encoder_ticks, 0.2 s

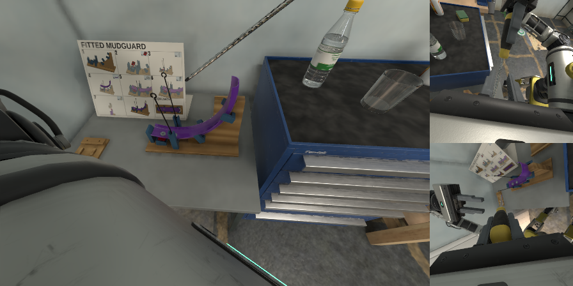R joints 93 18 -41 95 -68 91 -112, 354 37 1266, -12 75 -65, 30 -60 -74, 29. L joints -14 122 45 107 -13 68 -46, 342 144 1260, 5 -78 -63, -99 -11 6, 25. Torso joints 397. Base. Head 31 53. Camera 103 39 1262, 51 32 -80, 52 -85 0
3106,2249,1584,3125,1277,3086,776,29,1887,3436,2555,3270,1901,2826,1520,25,397,0,0,2048,2406,2649

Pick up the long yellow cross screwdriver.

3106,2249,1584,3125,1277,3085,776,19,1887,3436,2555,3270,1901,2826,1520,25,397,0,0,2048,2406,2649
